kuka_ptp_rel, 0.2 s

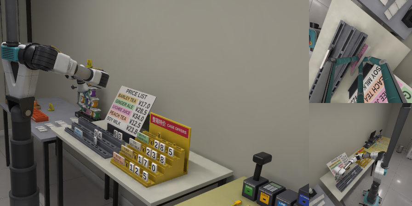R joints 69 5 -89 88 57 -90 98, 583 124 163, 20 -4 -98, 95 -25 21, 3, tips 0 -13 199, 4 3 200, -5 3 199. Torso joints 523. Base. Camera -898 -1525 774, 79 56 -24, 59 -80 6

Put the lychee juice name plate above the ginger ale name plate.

PTP_REL {A1 0.24, A2 6.66, A3 1.04, A4 6.70, A5 0.86, A6 -1.06, A7 -0.53}
